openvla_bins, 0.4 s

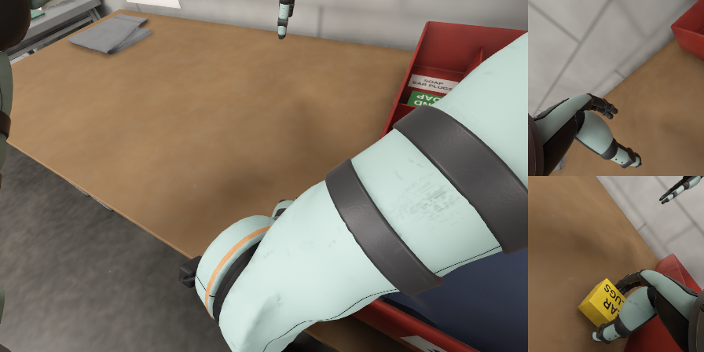R 35 97 360, 11 58 80, 29 -79 54, 69, tips 13 -1 104, 18 80 105, 3 80 105. L 36 -269 407, 2 58 81, -15 81 -57, 71, tips 12 3 105, 18 -81 105, 3 -81 105. Base. Head 17 34. Camera 1175, -10 -59 -80

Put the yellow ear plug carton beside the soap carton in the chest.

129 129 130 128 128 128 217 128 128 128 128 128 128 128 128 128 128 128 128 128 128 128 223 128 128 128 128 128 128 128 128 128 128 128 128 128 128
